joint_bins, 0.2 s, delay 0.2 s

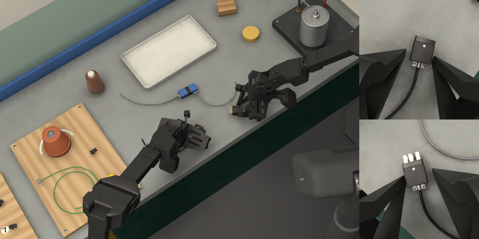R joints 47 6 126 5 19 169, 335 -167 13, 30 37 -88, 80 -60 3, 37. L joints 58 29 90 7 30 170, 350 -11 12, 22 -46 -86, -89 -46 2, 36. Camera -403 363 1540, 46 -21 -86, -55 -83 -10

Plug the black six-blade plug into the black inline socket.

128 128 128 129 128 127 74 128 128 128 128 128 128 53
